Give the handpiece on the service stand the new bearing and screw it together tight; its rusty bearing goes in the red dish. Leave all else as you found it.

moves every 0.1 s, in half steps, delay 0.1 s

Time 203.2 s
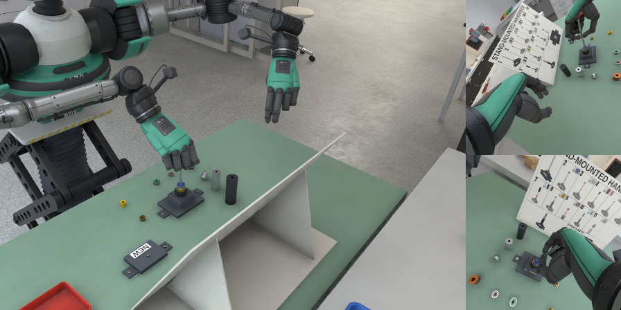C534 R478641448514597517576501435001t518535607i518559608m506543574r491540566l479539560e381600408 L529624486500600500509500600027t515474624i524432626m507433625r490460566l478461560e495585582

R500548498
R498552500
R500550500500500502500t499500500
R500542500
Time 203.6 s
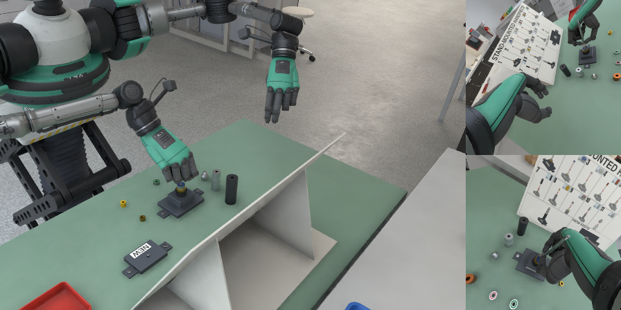C534 R478650448514597519576501435001t518535607i518559608m506543574r491540566l479539560e380604408 L529624486500600500509500600027t515474624i524432626m507433625r490460566l478461560e495585582

R498534500
hold
R498520500t498501501
hold
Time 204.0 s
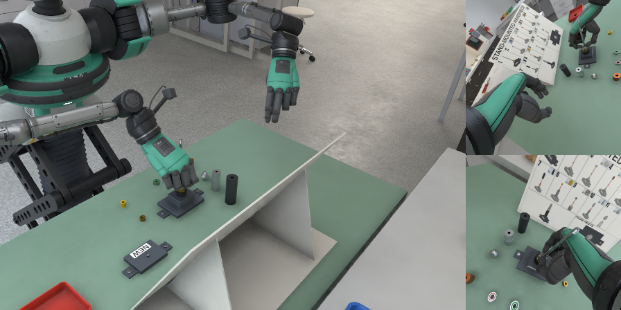C534 R478652448515597519576501435001t518535606i518559607m506543574r491540566l479539560e380605408 L529624486500600500509500600027t515474624i524432626m507433625r490460566l478461560e495584582

hold
R500510500t498498501i499505503
R500500500t498496501i499507502
R500490500t498492502i498511502
R500484500t498492502i498510501
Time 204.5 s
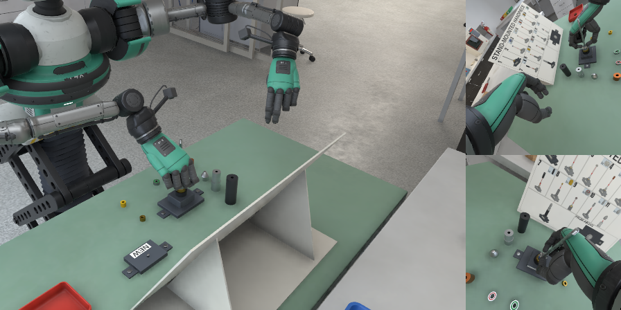C534 R478652448514597519576502435006t517532607i518562608m506543574r491540566l479539560e380605408 L529625486500600500509500600027t515474624i524432626m507433625r490460566l478461560e495585582

Rt498494501i499503500
R498494502t501499499i501498499
Rt502502498i501496499
hold
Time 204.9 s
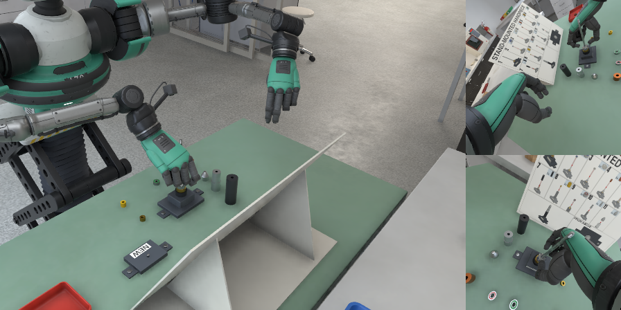C534 R478650448513597519576502435014t517527607i518567608m506543574r491540566l479539560e380604408 L529624486500600500509500600027t515474624i524432626m507433625r490460566l478461560e495584582

R500500498 L498502500t500501500m500498500
R491496489 L484508500500498502500
R477492475 L466518500499496504500m500499500
R461484448498500502500 L439532499499492510500
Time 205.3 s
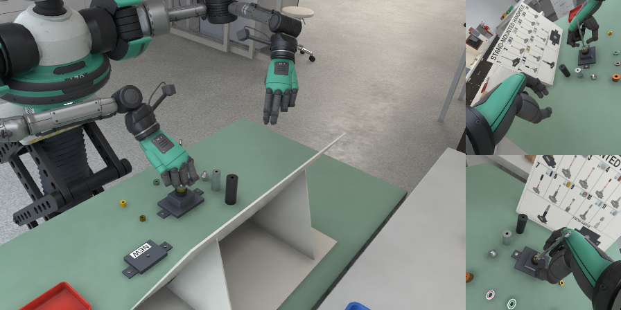C534 R475649445513597518576502435012t517528606i518566608m506543574r491540566l479539560e377603407 L526626486499600500508500600029t514475624i524432626m507431625r490460566l478461560e494585584

R449474428496500502500 L417544498500488514500
R443466416492500503500 L405552498500486514500
R443464414492500503500 L401554498500486514500
R445464412492500503500 L401554500498486516500
